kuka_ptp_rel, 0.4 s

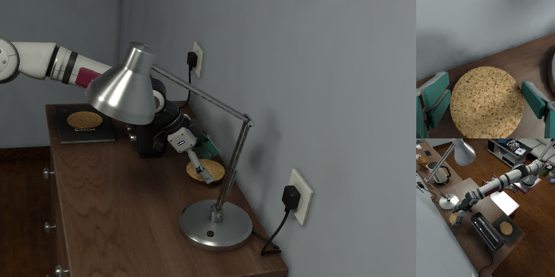R joints 85 68 -28 42 27 32 8, 164 -875 44, -17 -65 -74, -94 34 -8, 97. Torso joints 429. Camera -944 -409 806, 81 -33 -49, -30 -94 13

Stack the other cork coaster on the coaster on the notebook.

PTP_REL {A1 1.36, A2 -8.92, A3 6.64, A4 16.10, A5 0.95, A6 -8.09, A7 -10.94}
GRIP(91.7)
